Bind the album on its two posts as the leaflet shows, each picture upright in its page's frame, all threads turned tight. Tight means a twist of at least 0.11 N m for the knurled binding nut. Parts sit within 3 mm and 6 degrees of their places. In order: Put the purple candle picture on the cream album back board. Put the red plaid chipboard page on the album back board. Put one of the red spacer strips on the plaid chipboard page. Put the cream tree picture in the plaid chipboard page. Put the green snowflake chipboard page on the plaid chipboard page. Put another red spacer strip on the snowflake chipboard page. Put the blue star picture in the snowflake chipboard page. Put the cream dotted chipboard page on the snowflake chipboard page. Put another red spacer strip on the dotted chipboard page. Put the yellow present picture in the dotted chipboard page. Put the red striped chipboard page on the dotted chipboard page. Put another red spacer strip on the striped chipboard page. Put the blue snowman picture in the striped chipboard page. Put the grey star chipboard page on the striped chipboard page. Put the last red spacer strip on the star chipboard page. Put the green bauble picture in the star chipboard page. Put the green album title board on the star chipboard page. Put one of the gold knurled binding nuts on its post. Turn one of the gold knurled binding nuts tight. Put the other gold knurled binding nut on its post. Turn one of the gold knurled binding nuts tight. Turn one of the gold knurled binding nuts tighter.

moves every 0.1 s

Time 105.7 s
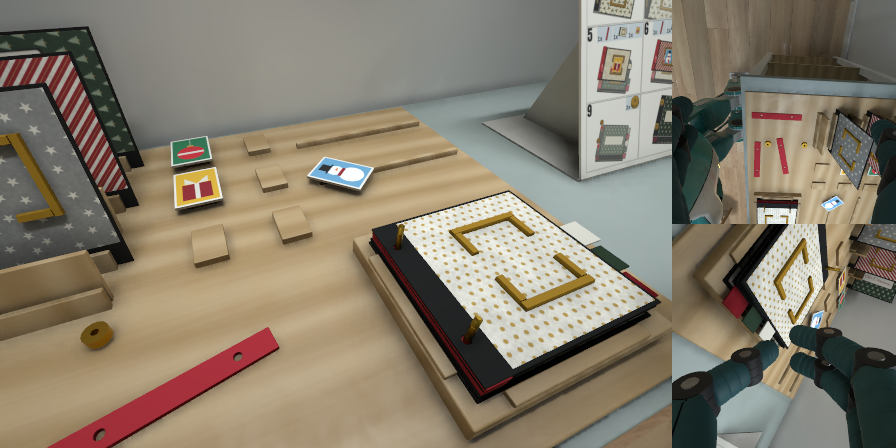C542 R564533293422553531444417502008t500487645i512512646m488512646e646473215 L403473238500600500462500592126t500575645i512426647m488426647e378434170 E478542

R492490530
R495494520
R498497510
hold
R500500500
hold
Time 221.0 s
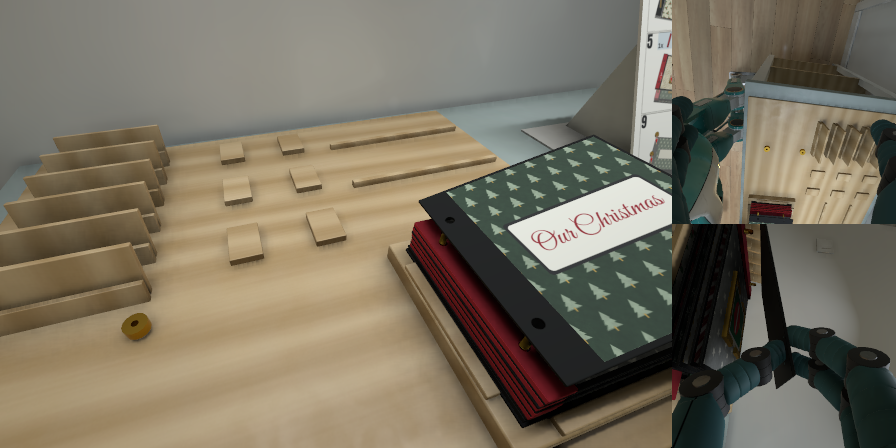C542 R560532279411494546498402483000t500494644i512508646m488507647e614511181 L402472239500600500462500593126t500575645i512426647m488426647e377432171 E478542

hold
hold
R500500500
R499502500500500499500
R499503500500500498500t500516491i500483491m500482490
R499503499501500498500
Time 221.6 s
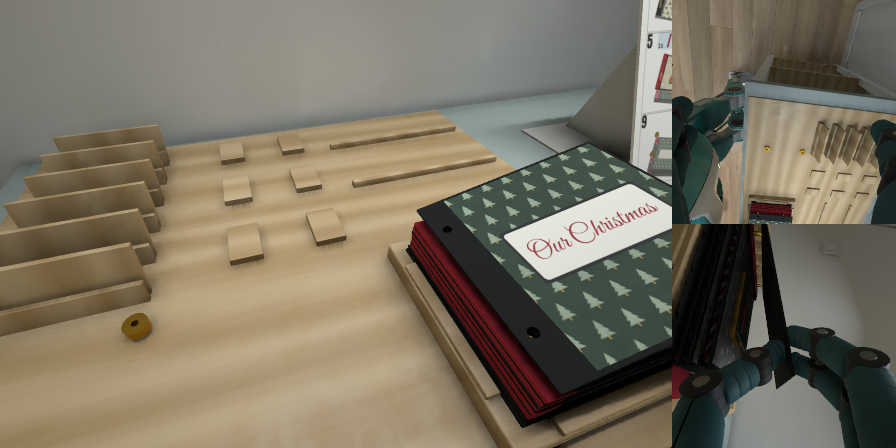C542 R560533279411496546495402482000t500494644i512508646m488507646e615510181 L402472239500600500462500593126t500575645i512426647m488426647e377432171 E478542

R499502499501500498500
hold
R500501500500500499500
hold
hold
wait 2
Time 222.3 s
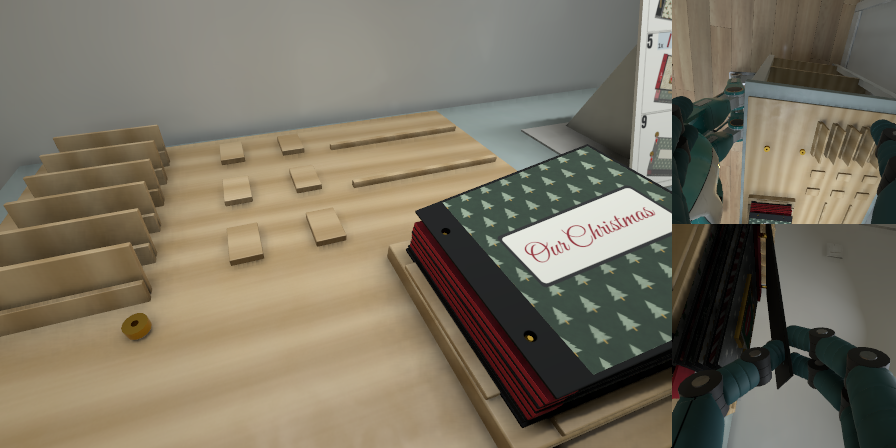C542 R560534278411498546493402482000t500494644i512508646m488507646e615510181 L402472239500600500462500593126t500575645i512426647m488426647e377432171 E478542

R500499501
hold
hold
R501500499
hold
hold
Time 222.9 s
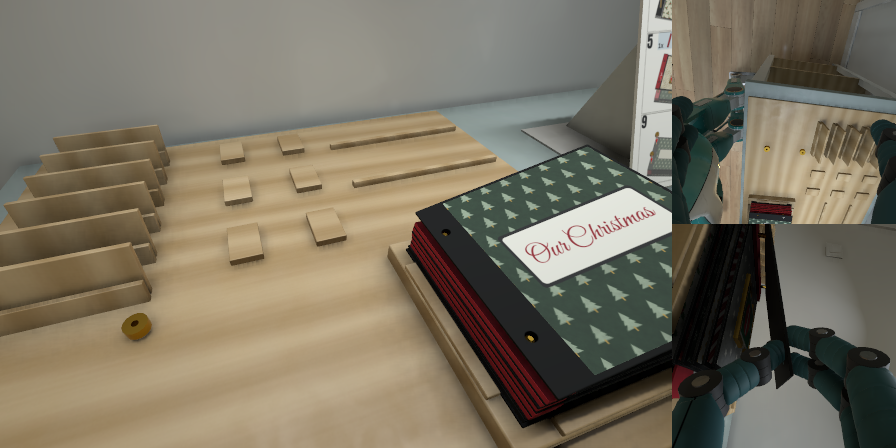C542 R560534278411498546493402482000t500494644i512508646m488507646e615510181 L402472239500600500462500593126t500575645i512426647m488426647e377432171 E478542

R501500500
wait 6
R500500500
R499500500
hold
hold
hold
R501500501t500516492i500482491m500483491
hold
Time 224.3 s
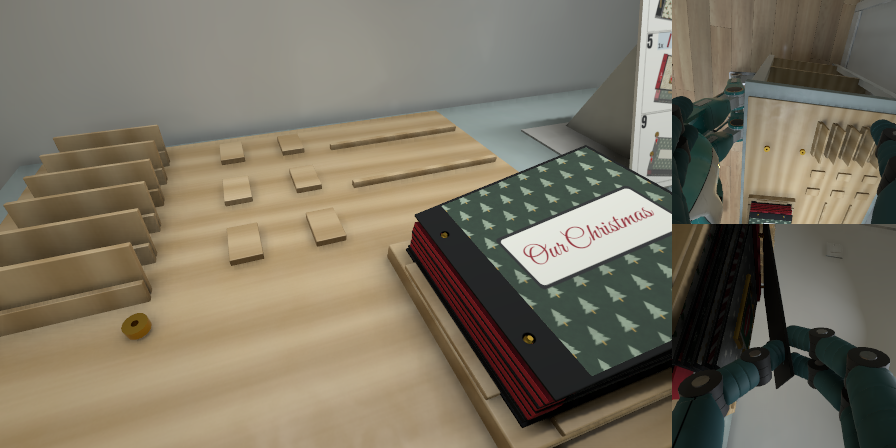C542 R560534278411498546493402482000t500494644i512507646m488507646e615510181 L402472239500600500462500593126t500575645i512426647m488426647e377432171 E478542

R501500500501500499500
R501500500
R501500500500500500500
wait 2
R500500500
R499500500
Re502498500
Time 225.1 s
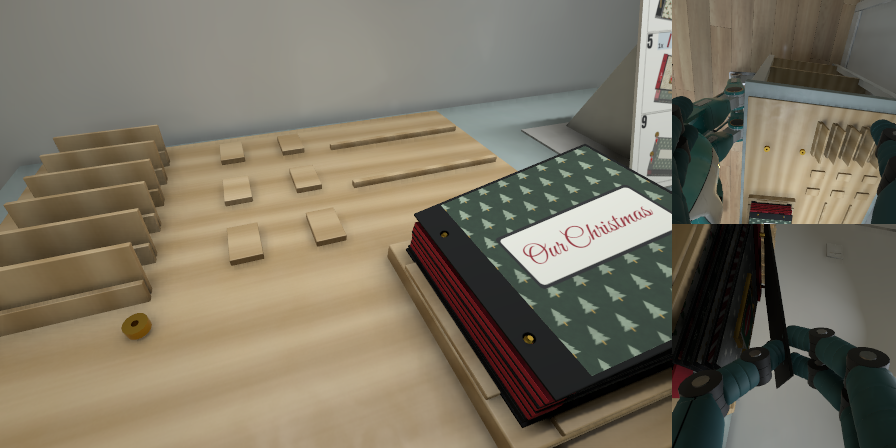C542 R559534279411498546493402481000t500494645i512507646m488507646e615510181 L402472239500600500462500593126t500575645i512426647m488426647e377432171 E478542

hold
hold
hold
R500500500499500497500t500512494i500486493m500487493
R500501500497500494500t500504498i500495498m500495498
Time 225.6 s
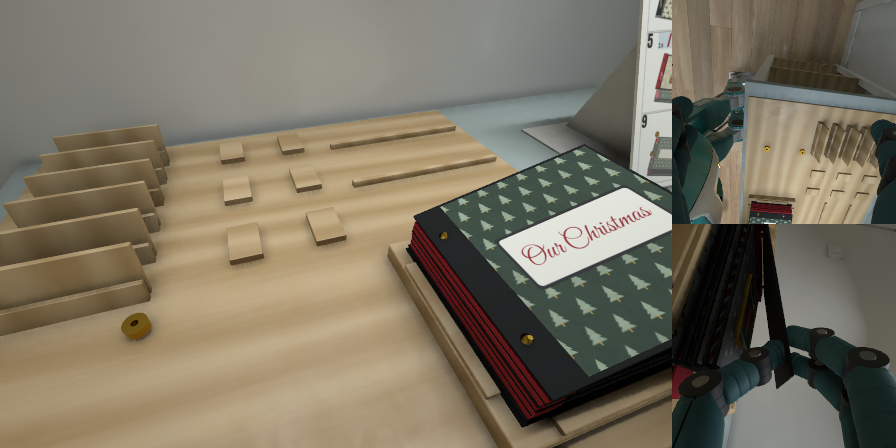C542 R559534278411500546491402482000t500494645i512507646m488507646e616509181 L402471239500600500462500593126t500575645i512426647m488426647e377432171 E478542

R501502501495500490500t500499500i500501500m500501500
R501502501494500488500t500498500i500502500m500502500
R501502501493500487500t500497500i500503500m500503500
R501502501493500487500m500503500
R501503502493500486500i500502500e527468515
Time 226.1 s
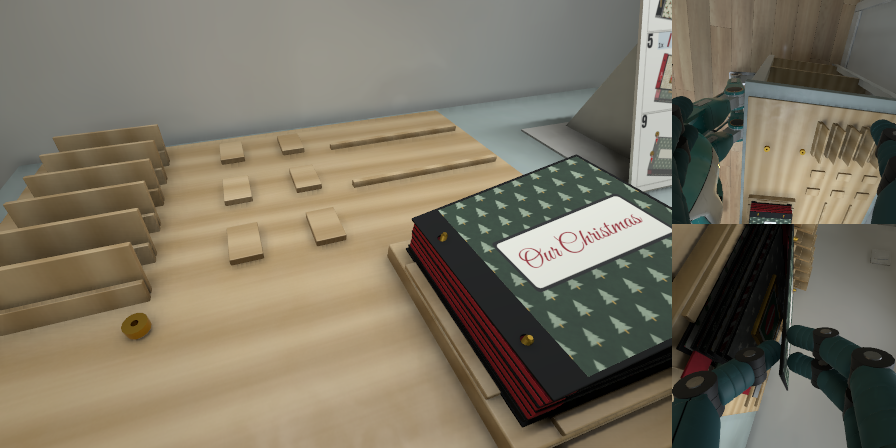C542 R560535279414524544470405493004t500490645i512511646m488510646e626497184 L402471239500600500462500593126t500575645i512426647m488426647e377432171 E478542

R500503502493500486500i500501500
R500502501494500487500
R502502501494500488500
R509501501496500492500e515471516
R517500500498500495500e504484500
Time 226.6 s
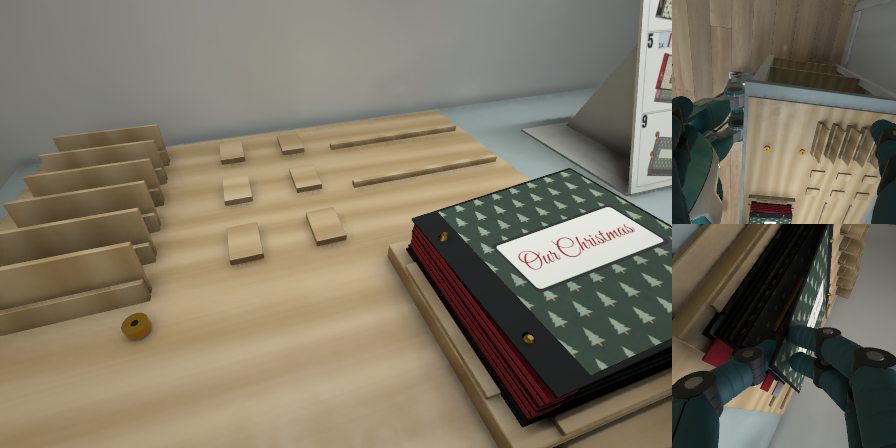C542 R561537280422548540449414504006t500489645i512512646m488511647e639479195 L402471239500600500462500593126t500575645i512426647m488426647e377432171 E478542

R522498498e497494488
R522494500e495499486
R516484508t500499500e497502493
R509474518m500501500e499507502
R502475529t500498500e505510517
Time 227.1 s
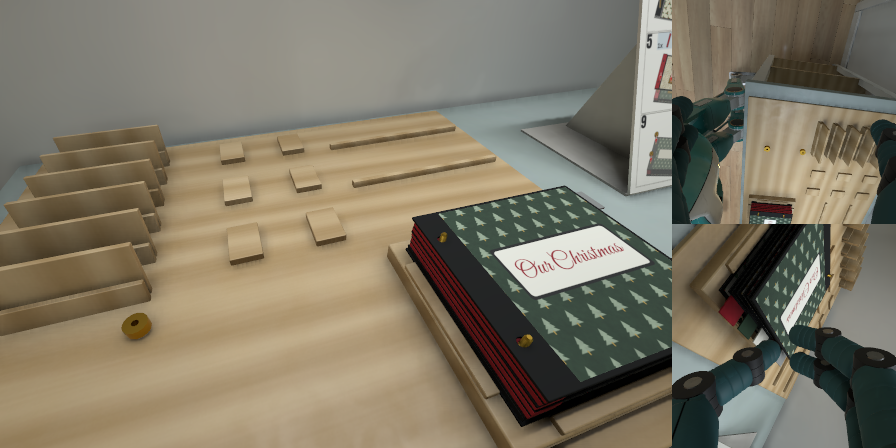C542 R571531283423550539448415504006t500488645i512512646m488512647e637479192 L402472239500600500462500593126t500575645i512426647m488426647e377432171 E478542

R497483534500501500500
R495490530i500501500
R496494521
R498497510
R499499503
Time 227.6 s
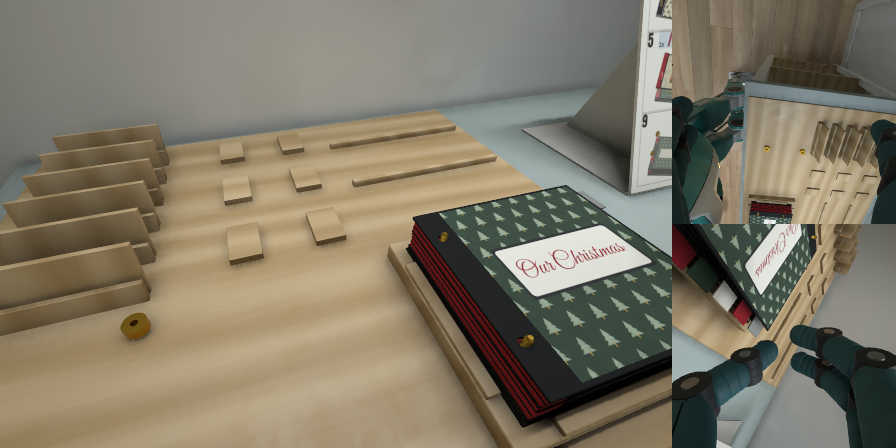C542 R569525296423550540447415505009t500487645i512513646m488512647e641480204 L402471239500600500462500593126t500575645i512426647m488426647e377432171 E478542

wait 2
Rt500499501
Rt500491504i500509503m500509503
Rt500472507i500528506m500529506
Rt500454503i500543503m500548503
Rt500453498i500545498m500550497
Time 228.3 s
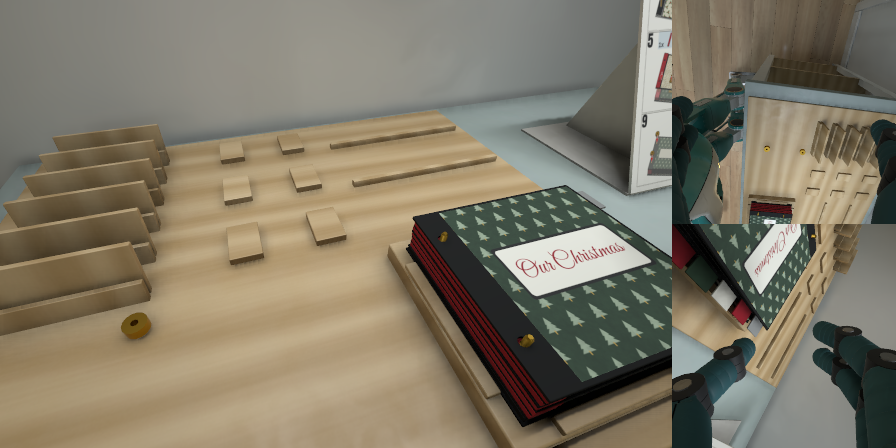C542 R569525296423550540447415504061t500460652i512538652m488539653e641480204 L402471239500600500462500593126t500575645i512426647m488426647e377432171 E478542

Rt500464493i500536494m500535493
Rm500518495
hold
Rt500497499i500504499
Rt500499500
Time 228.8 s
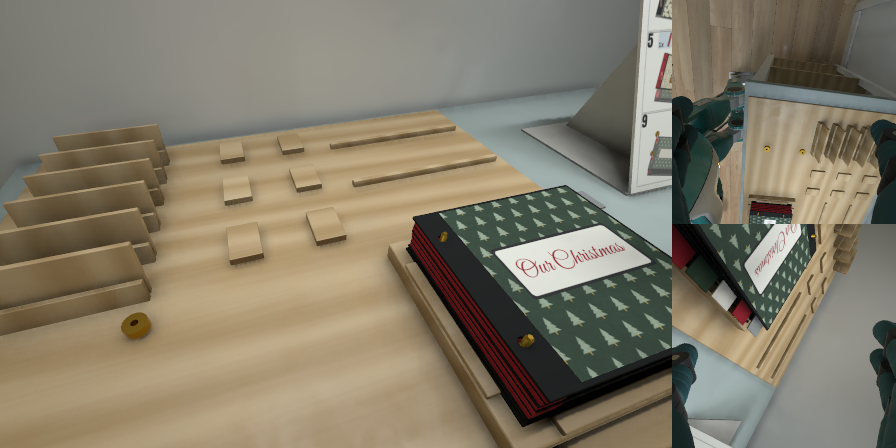C542 R569525296423550540447415504126t500425645i512573647m488574647e641480204 L402471239500600500462500593126t500575645i512426647m488426647e377432171 E478542

R496500504500499500500t500512500i500491500m500491500
R490499510500499499500t500513500i500488500m500488500
R481499520500498498500t500511500i500489500m500489500
R472499529501497497500t500508499i500489499m500490499e509488555
R466499534501496496500t500506500i500489500m500490500e506481569
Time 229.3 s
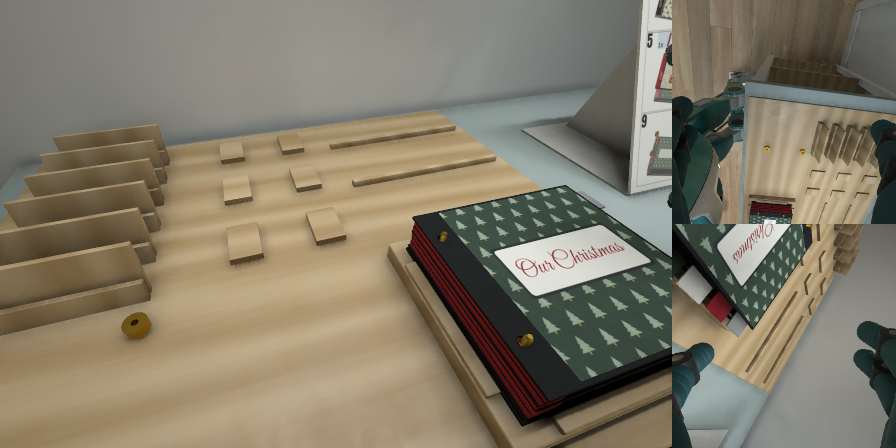C542 R561525304423552538445416502104t500439646i512559647m488560647e644478220 L402471239500600500462500593126t500575645i512426647m488426647e377432171 E478542

R462499534501495495500t500506500i500488500m500489500e500474575
R464498529501495495500t500506500i500488499m500489500e493469571
R469498518501495495500t500507500i500488495m500489498
R474498510501495495500t500507500i500488490m500489493
R475500507501495495500t500508500i500487486m500488487
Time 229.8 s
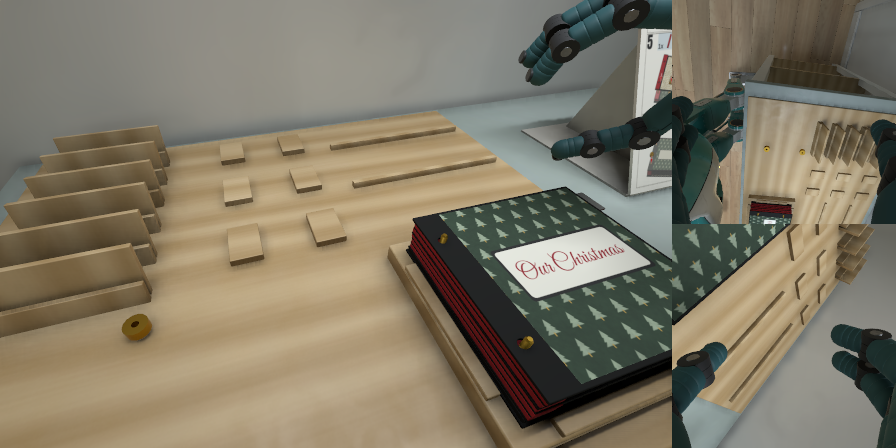C542 R543525316425558531437422496075t500449646i512539642m488542644e641463254 L402472239500600500462500593126t500575645i512426647m488426647e377432171 E478542

R474499504501494495500t500509496i500489489m500488486e486486535
R473498497501493493500t500509493i500490494m500489491e489504525 Le500500500
R471499491501492492500t500509489i500492498m500490496e492524519
R469499487501491491500t500512487m500492499e490537520
R465500478501489489500t500510491e483541526
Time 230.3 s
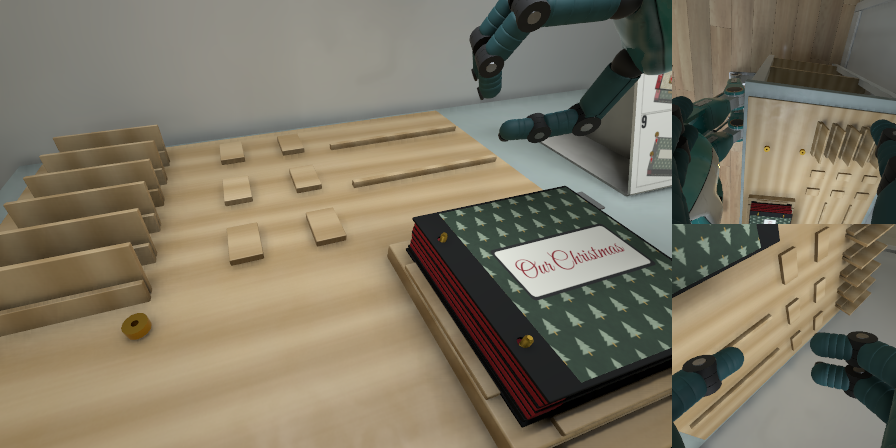C542 R528524314430568522429431485043t500465634i512524631m488525631e634468268 L402472239500600500462500593126t500575645i512426647m488426647e377432171 E478542

R461499471502487487500t500508495i500498500
R459500467502486486500t500506499
R459502465502486486500t500505500
R460503464502486486500t500501500
R461504464502486486500t500502500
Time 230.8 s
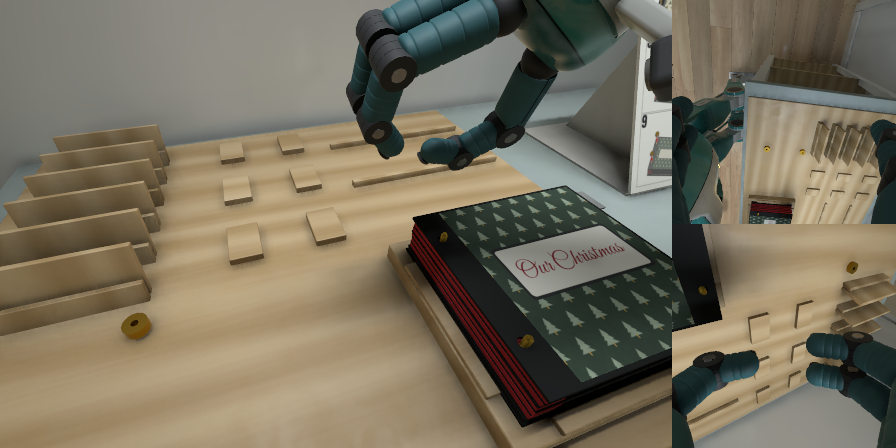C542 R507526296445583509421452463031t500475630i512522631m488522631e613488290 L402471239500600500462500593126t500575645i512426647m488426647e377432171 E478542

R461506464502485486500
R462508464502485486500
R463510464502486485500
R463512463502486485500
R464514462502486486500
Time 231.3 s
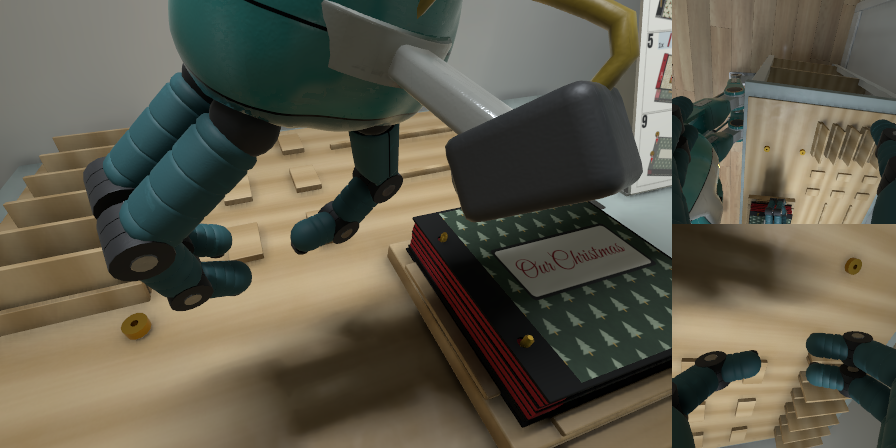C542 R487531276469595501424476440029t500476630i512522631m488522631e571495306 L402471239500600500462500593126t500575645i512426647m488426647e377432171 E478542

R465516462501486486500
R466518463501485486500
R469522465502486487500
R475526471502488489500
R481526479501491491500
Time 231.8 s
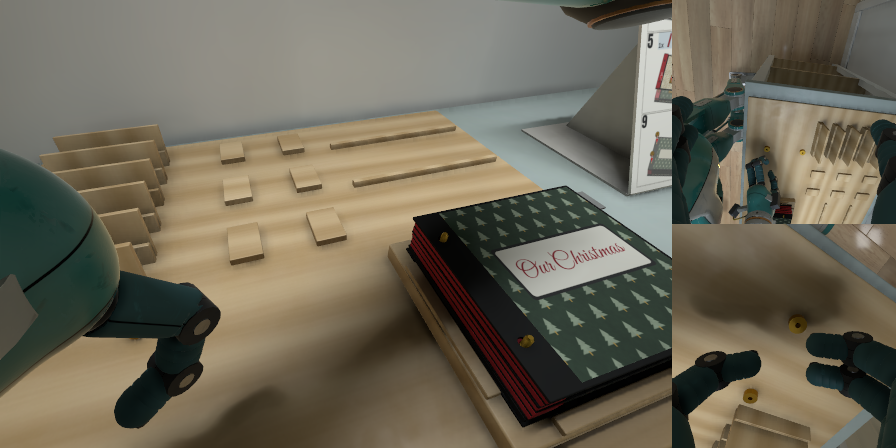C542 R471542257494600500438496421029t500476630i512522631m488522631e534497301 L402472239500600500462500593126t500575645i512426647m488426647e377432171 E478542

R489523488500494494500
R496517495500497498500
R499508499500499500500
R500502500
hold
R500500500500500500500
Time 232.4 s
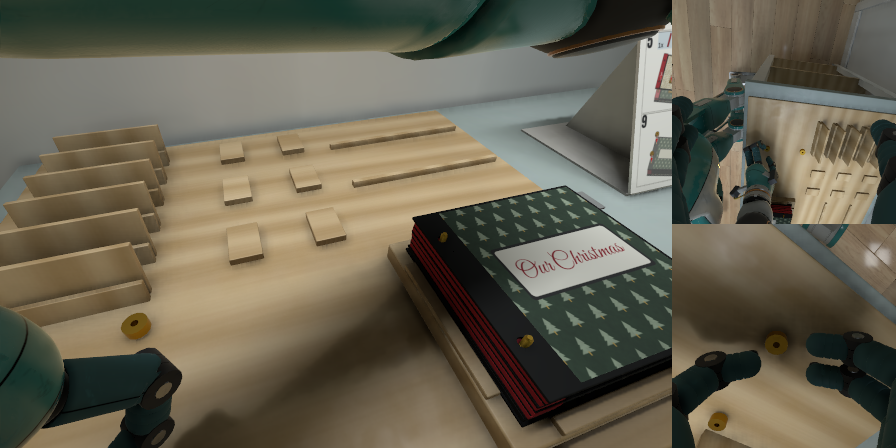C542 R468550254500600500443500418029t500476630i512522631m488522631e529499297 L402471239500600500462500593126t500575645i512426647m488426647e377432171 E478542

R500502501
R501507502
R502511503
R502513504
R502512503
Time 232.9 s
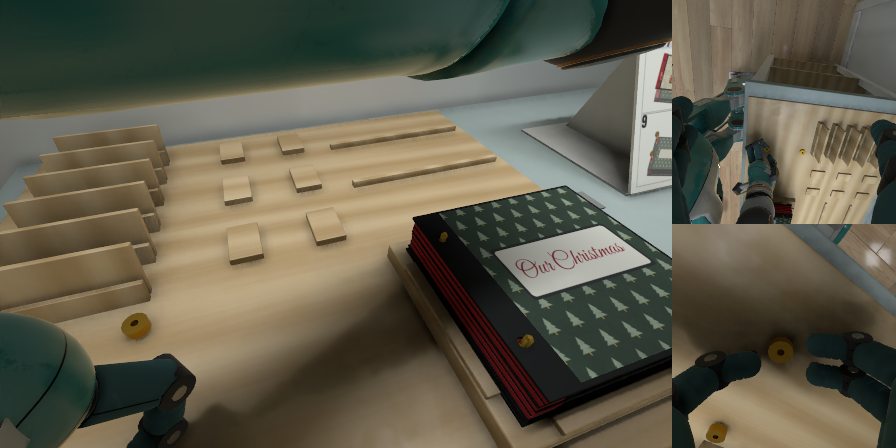C542 R468554255500600500443500418029t500476630i512522631m488522631e530500297 L402471239500600500462500593126t500575645i512426647m488426647e377432171 E478542

R501510501
R500507500
R500504500
hold
hold
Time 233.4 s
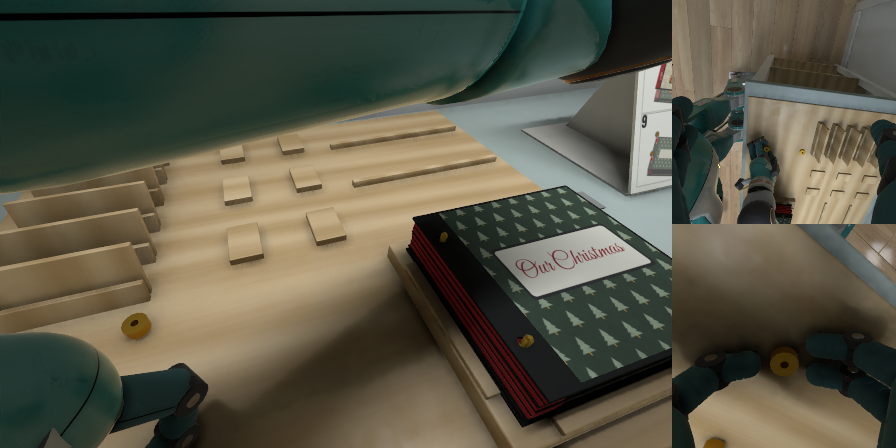C542 R469557255500600500443500418029t500476630i512522631m488522631e531502297 L402471239500600500462500593126t500575645i512426647m488426647e377432171 E478542

Rt500501500i500498500m500498500
Rt500505500i500495500m500495500
Ri500495500m500495500
Rt500504500i500495500m500495500
Rt500503500i500495500m500495500
Rt500503500i500495500m500495500
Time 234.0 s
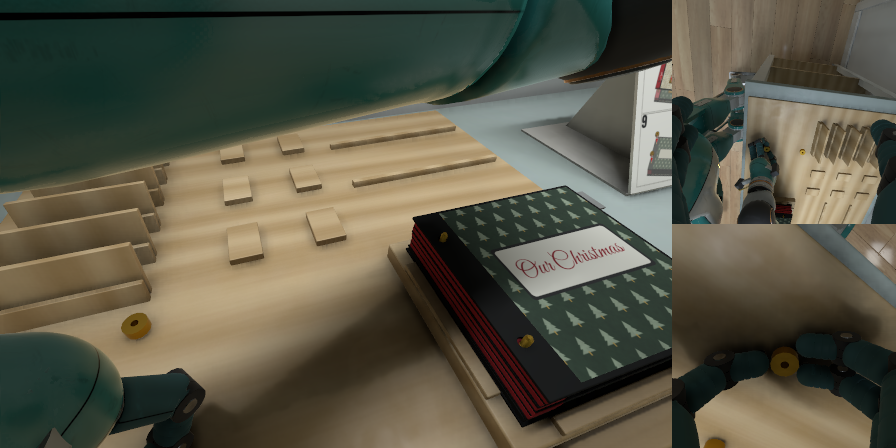C542 R469557255500600500443500418017t500482630i512515631m488515631e531502297 L402471239500600500462500593126t500575645i512426647m488426647e377432171 E478542

Rt500503500i500495500m500495500
Rt500504500i500495500m500495500
Rt500499500i500495500m500500499
Ri500495499m500500499
Rt500501499i500499499m500498499
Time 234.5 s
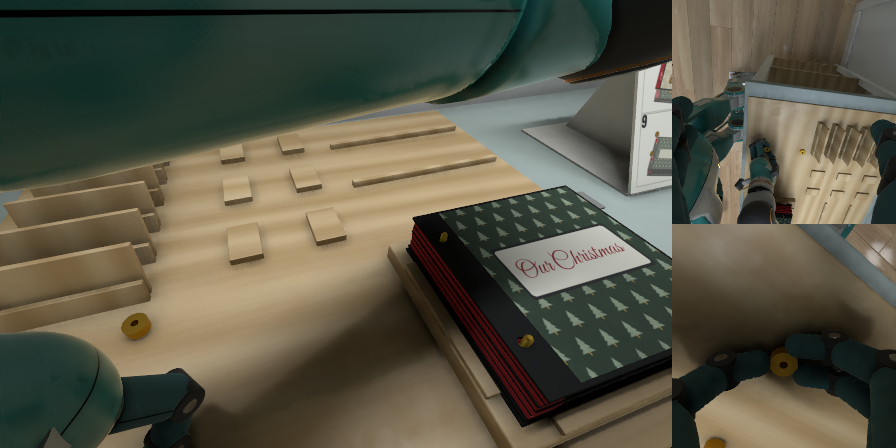C542 R469557255500600500443500418012t500482630i512509631m488513631e531502297 L402472239500600500462500593126t500575645i512426647m488426647e377432171 E478542

Rt500505498i500500499m500496499
Rt500506497i500499498m500495498
R500494500500498500500t500504498i500498499
R500486500500495500500t500504498i500497499
R502479502500491500500
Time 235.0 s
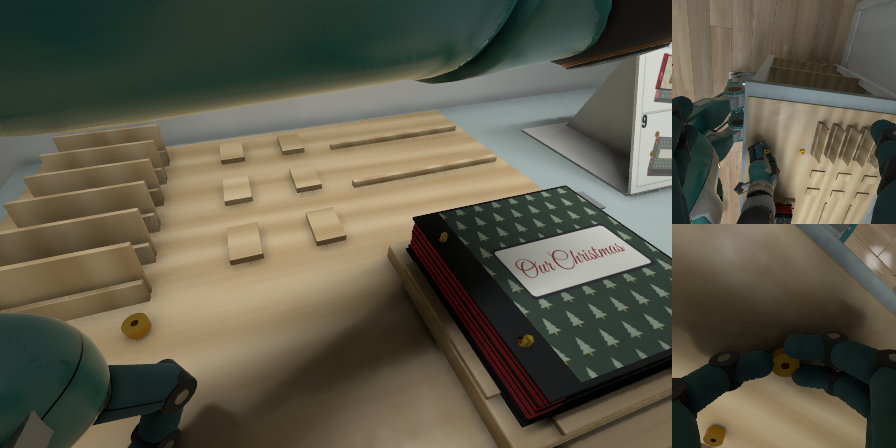C542 R469553255500600500447500415009t500484629i512508630m488512631e531500298 L402471239500600500462500593126t500575645i512426647m488426647e377432171 E478542

R506474503500487500500m500494497
R514473507500479500500t500504498
R522474512500471500500
R530480516500464500500t500505498
R537485518501459499500i500498499m500493497
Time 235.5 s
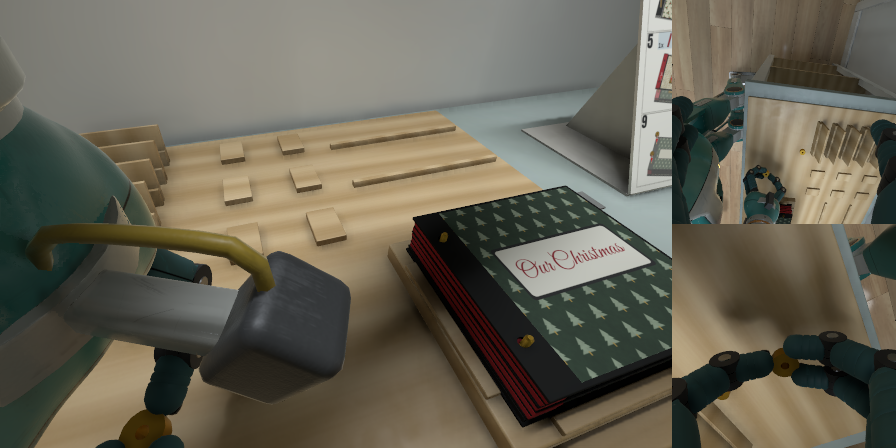C542 R480540261499600500496500400008t500485629i512508630m488512631e538489305 L402472239500600500462500593126t500575645i512426647m488426647e377432171 E478542

R540487520501456499500i500497499e541481516
R540488520500455499500
R540489520500456499500
R540489520500456500500t500506497i500498499
R540490519500455500500
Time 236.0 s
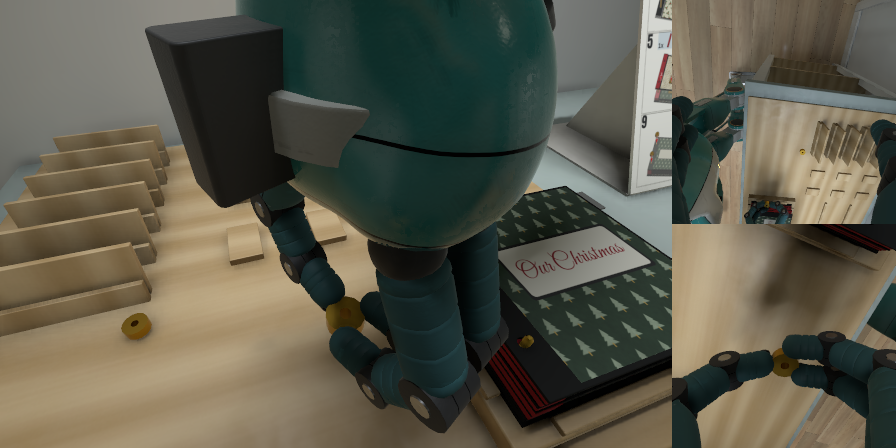C542 R502534272499600500571501430008t500485629i512507630m488512631e563478312 L402472239500600500462500593126t500575645i512426647m488426647e377432171 E478542

R540492519500455499500
R537496516500459499500
R533499513500463499500
R525504509500471499500
R516508504501481500500
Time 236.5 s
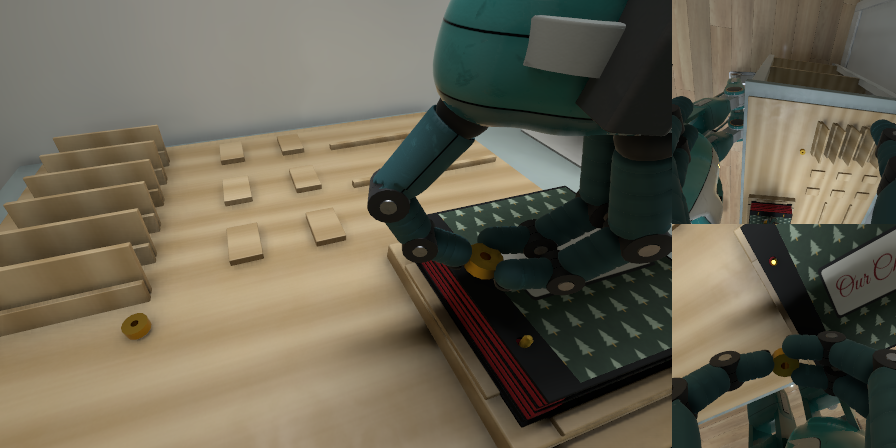C542 R519534279500600500599500489008t500485629i512507630m488512631e587469309 L402472239500600500462500593126t500575645i512426647m488426647e377432171 E478542

R508507501500490500500
R503503500
Rm500493496
hold
hold
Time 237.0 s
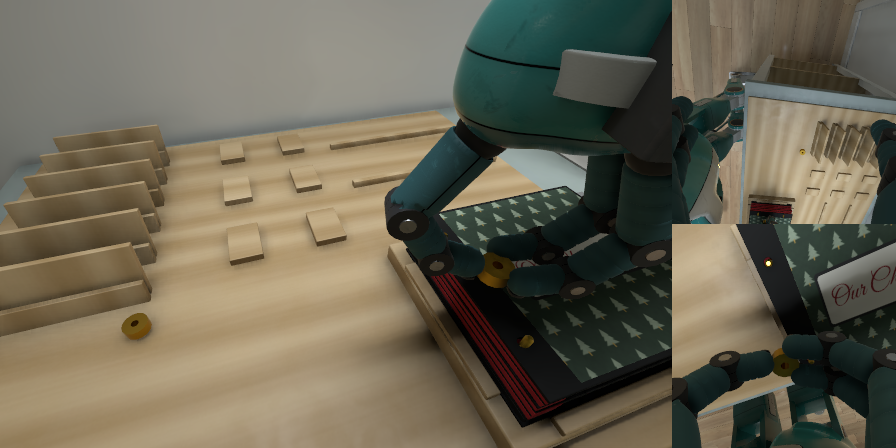C542 R521535279500600500600500494008t500485629i512507630m488512631e589469308 L402472239500600500462500593126t500575645i512426647m488426647e377432171 E478542

B496500493
B489501481
B484502472
B486502474
B493501487
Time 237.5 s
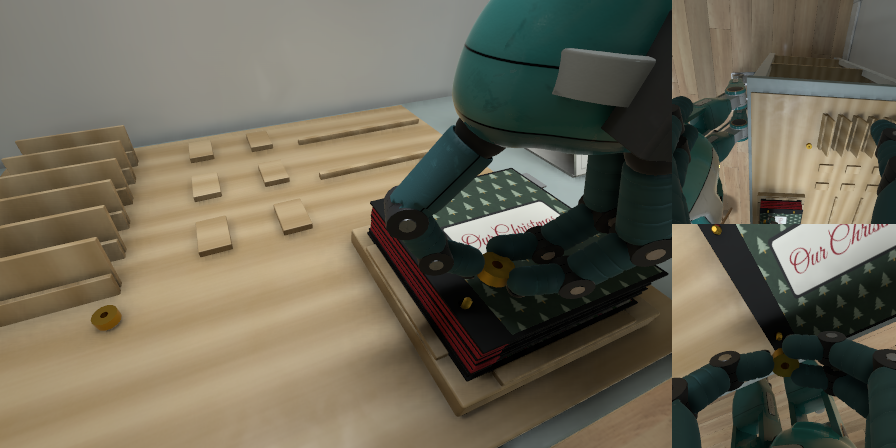C542 R524536279500600500600500495008t500485629i512507630m488512631e591471310 L405473238500600500462500592126t500575645i512426647m488426647e381434171 E478542

R499501502500499500500
hold
R500500501500500500500
Rt500505498i500499500m500492496
hold
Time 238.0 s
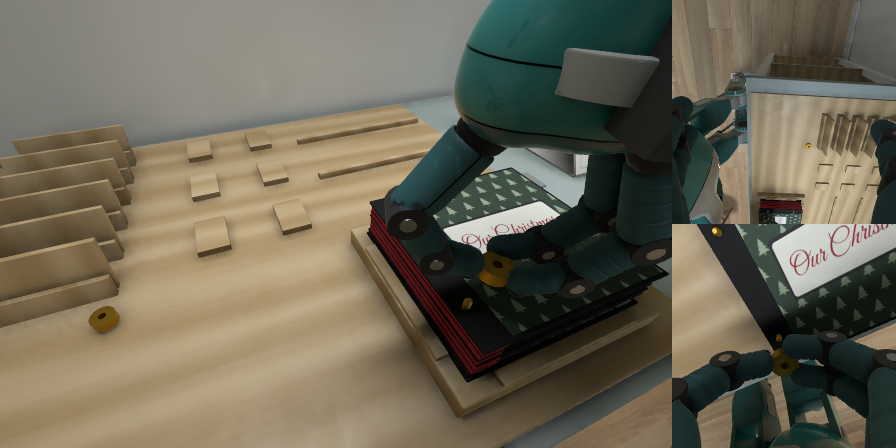C542 R523536279500600500600500496008t500485630i512507630m488512631e592471309 L405473238500600500461500592126t500575645i512426647m488426647e381434170 E478542

hold
hold
hold
hold
hold
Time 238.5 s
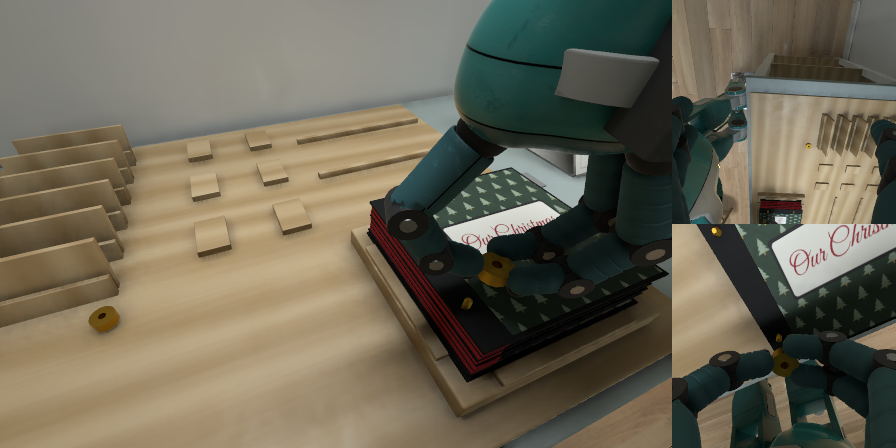C542 R523536279500600500600500496008t500485630i512508630m488512631e592471309 L405473238500600500461500592126t500575645i512426647m488426647e381434170 E478542

R499503500
R499505501
R499506501
R499506500
R498506500
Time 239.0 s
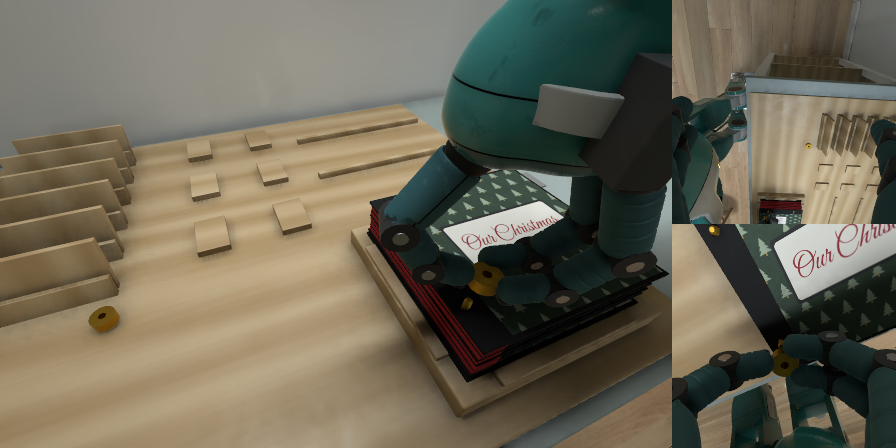C542 R523539280500600500600500496008t500485630i512508630m488512631e591472309 L405473238500600500461500592126t500575645i512426647m488426647e381434170 E478542

R498505500
R499505500
R499506500
R500506500
R500505500
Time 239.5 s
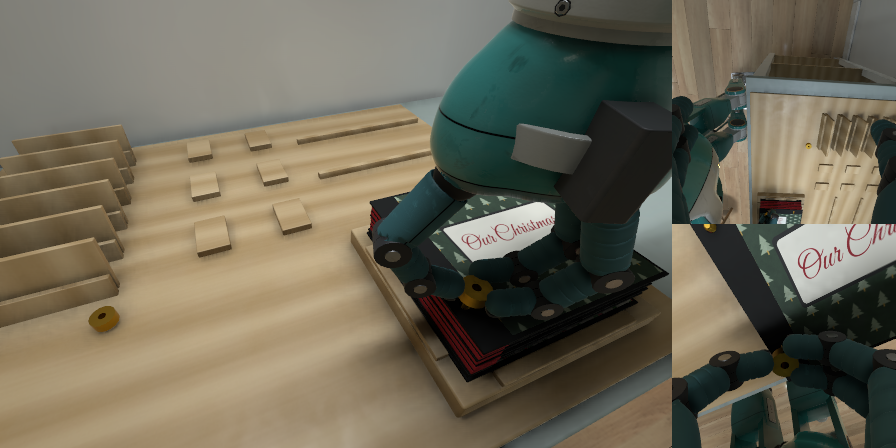C542 R522542280500600500600500496008t500485630i512508630m488512631e591475309 L405473238500600500461500592126t500575645i512426647m488426647e381434170 E478542

R500505501
R500504500
R500503500
R500502500
R500503500
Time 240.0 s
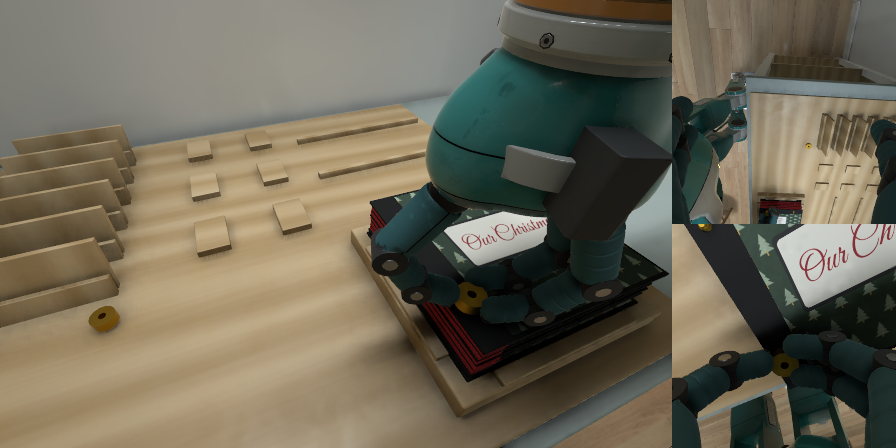C542 R522544280500600500600500496008t500484630i512508630m488511631e591476309 L405473238500600500461500592126t500575645i512426647m488426647e381434170 E478542

R500503500
R500500500
hold
hold
hold
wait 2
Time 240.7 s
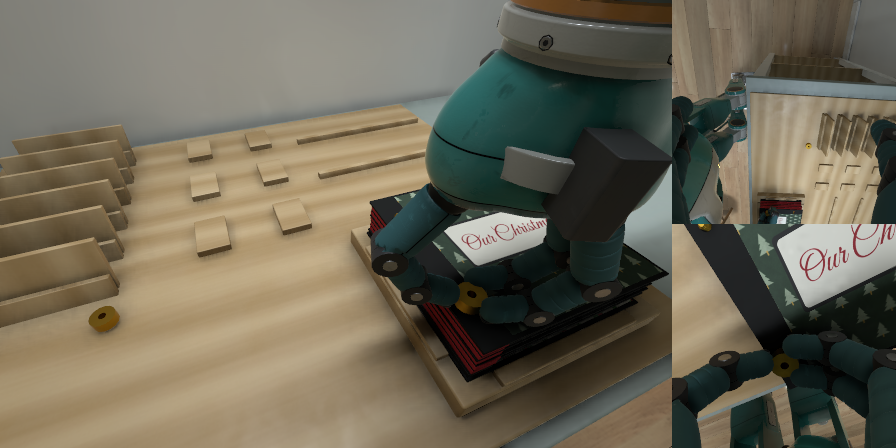C542 R522544280500600500600500496008t500484630i512508630m488511630e591476309 L405473238500600500461500592126t500575645i512426647m488426647e381434170 E478542

R500500500500502500500
R500500500500508500500t500507496i500498499m500491495
R501500500500516500500
R501500500500526500500
R501500500500535500500
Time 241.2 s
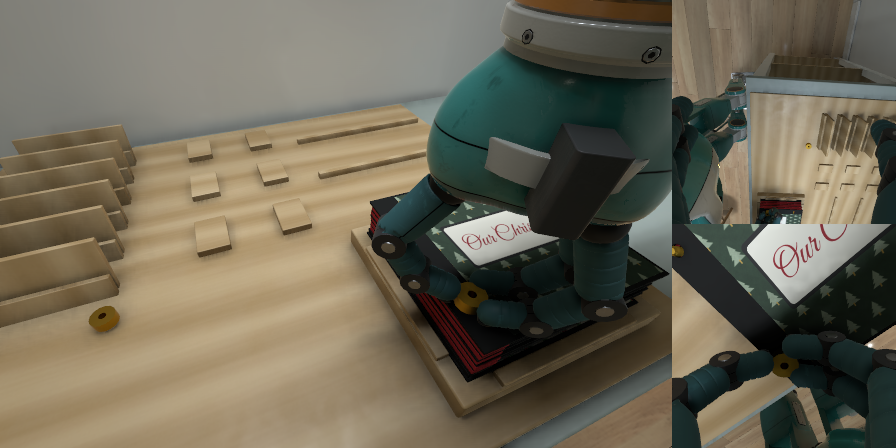C542 R522544280500600500594500466008t500485630i512507630m488511630e591477309 L405473238500600500461500592126t500575645i512426647m488426647e381434170 E478542

R500500500500545500500
R500500500500552500500
R500500500500556501500
R501500500500557501500
R501500500499557500500
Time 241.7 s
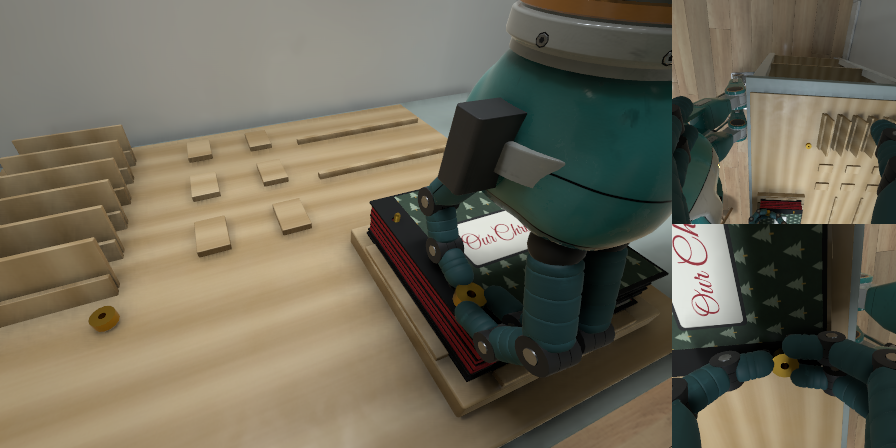C542 R523544280499600500522500403008t500485630i512507630m488511630e593482307 L405473238500600500461500592126t500575645i512426647m488426647e381434170 E478542

R500500501499557500500
R500500501500557500500
R500500501500557500500
R500500500500557500500
R500500501500557500500
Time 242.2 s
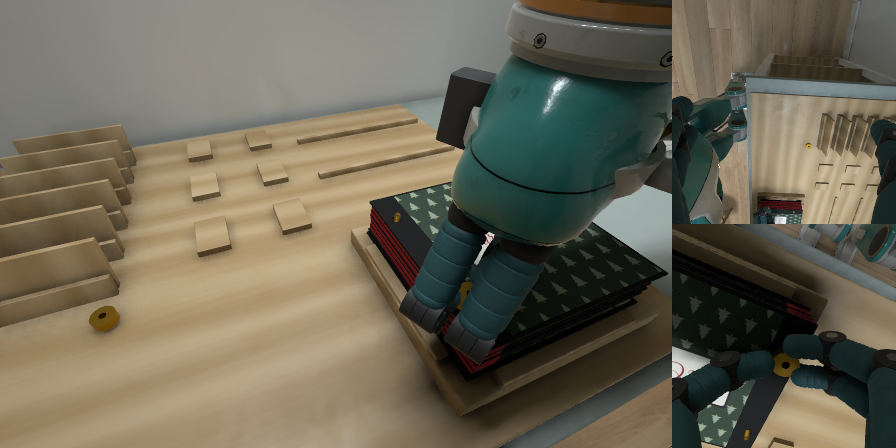C542 R523544279500600500425500433008t500485629i512508630m488512630e593489305 L405473238500600500461500592126t500575645i512426647m488426647e381434170 E478542

R500500501500557500500
R500500501500558500500
R500500501500558500500
R501501501500557500500
R501501501500557500500e501504498
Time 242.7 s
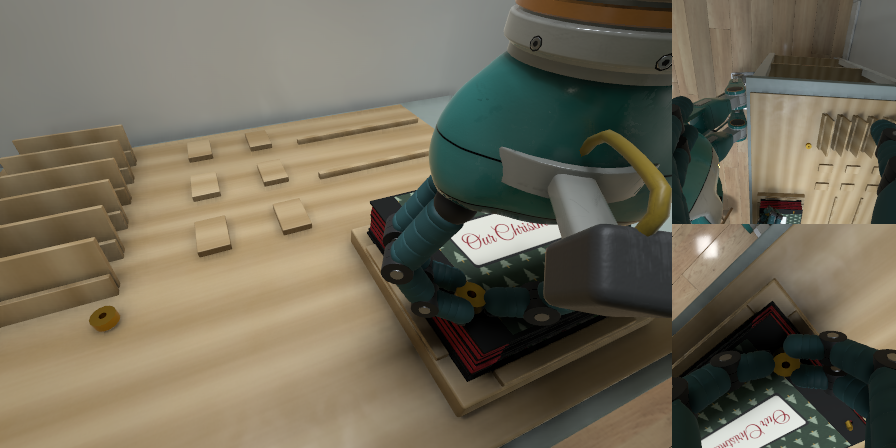C542 R522544279500600500406500534008t500485629i512508630m488512630e593497302 L405473238500600500461500592126t500575645i512426647m488426647e381434170 E478542

R500500501500557500500e501500500
R501500501500557500500e501500500
R501500501499557500500e502499500
R501500501499557500500e501502499
R501500501500557500500t500506497i500496498m500491494e501498500
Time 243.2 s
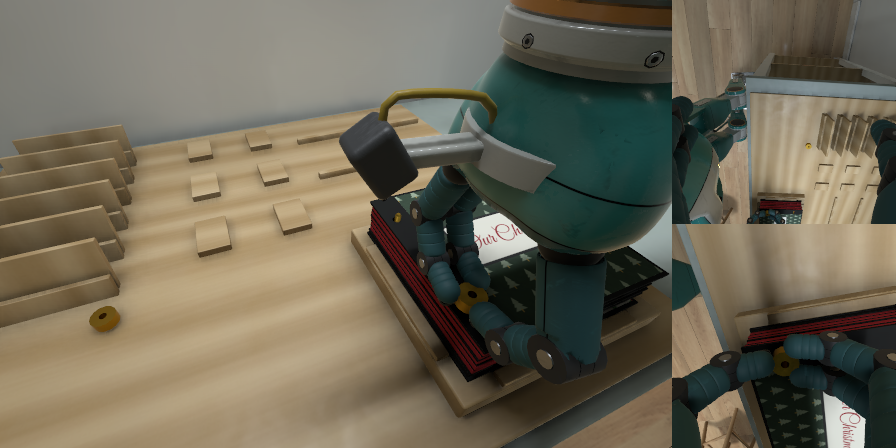C542 R522544279500600500484500599008t500485629i512508630m488511630e593498302 L405473238500600500461500592126t500575645i512426647m488426647e381434170 E478542

R501501501500557500500
R501500501500557500500e502500499
R501501501500557500500e501499501
R501500501500553500500
R501500500500533500500
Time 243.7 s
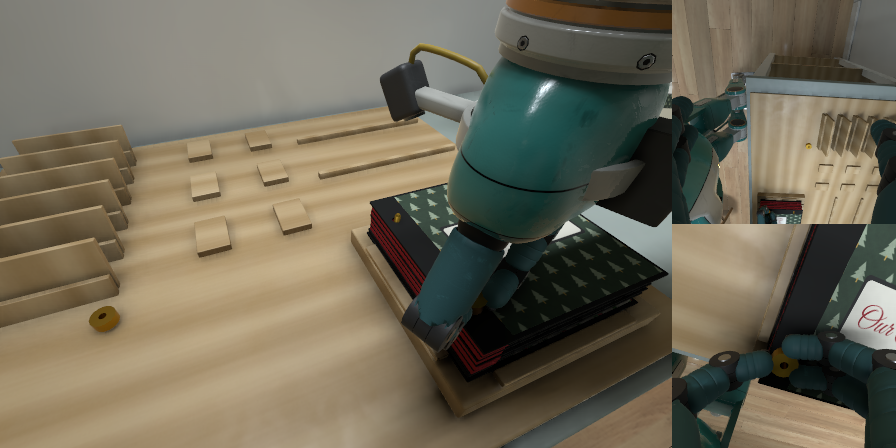C542 R522544280500600500575500566008t500484630i512507630m488511629e593499301 L405473238500600500461500592126t500575645i512426647m488426647e381434170 E478542

R501500500500512500500
hold
hold
R501499500500499500500t500506497i500498499m500494497
R501499500500497500500t500502499i500499500m500498499
R501499500500495500500t500499500i500501500m500501500
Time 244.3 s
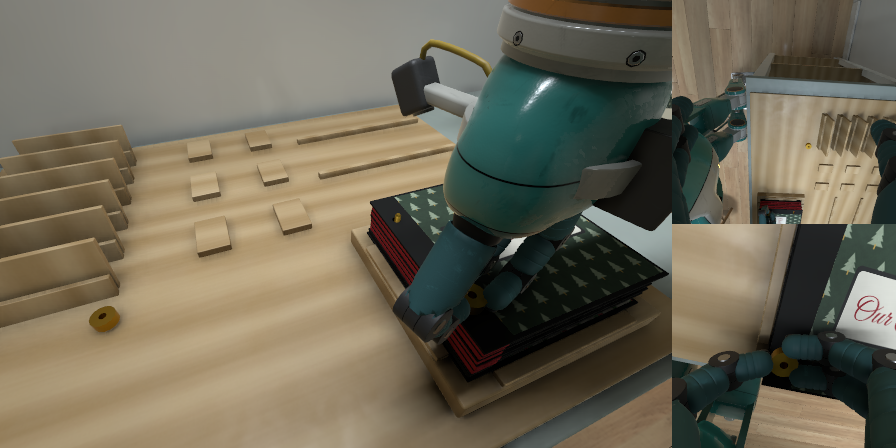C542 R522544280500600500577500564008t500484630i512507630m488511630e593500301 L405473238500600500461500592126t500575645i512426647m488426647e381434170 E478542

R501499500500492500500t500498500i500502500m500502500
R501499500500485500500t500497500i500504500m500503500
R500500499500476500500t500496500i500505500m500504500
R500500499500462500500t500497499
R500500499500450500500t500500499i500506500m500503500
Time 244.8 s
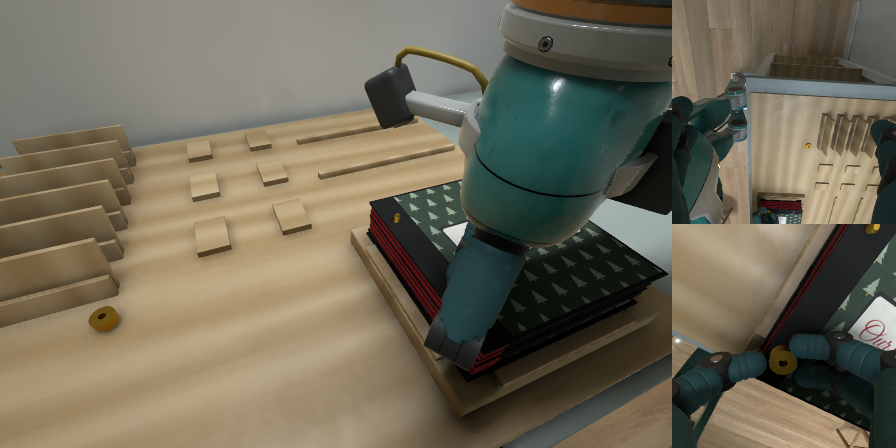C542 R522544280500600500547500588018t500479630i512512630m488515630e593497302 L405473238500600500461500592126t500575645i512426647m488426647e381434170 E478542

R500500500500444500500t500502500i500505500
R500500500500443500500
R501500500500443500500
R501500499500443500500t500501500
R500500499500443500500
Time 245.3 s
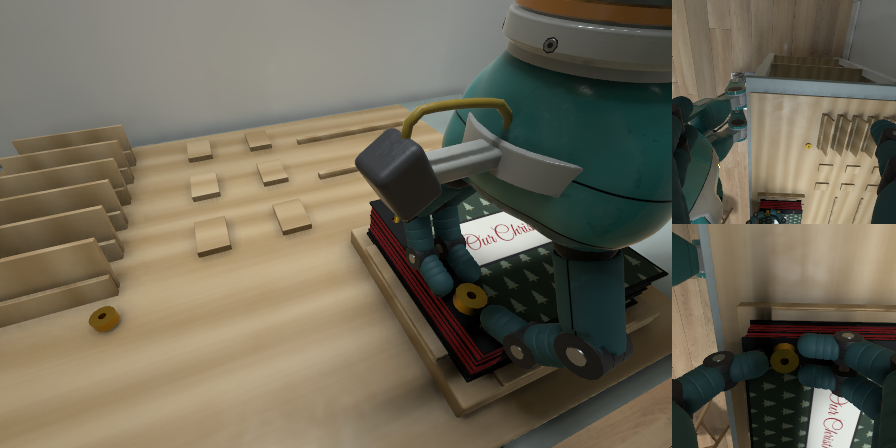C542 R523544279500600500446500584019t500481630i512517630m488517630e593489305 L405473238500600500461500592126t500575645i512426647m488426647e381434170 E478542

R500499500500443500500m500501501
R500500501500443500500e500484505
R501500500500443500500
R501500500500443500500
R500500500500443500500
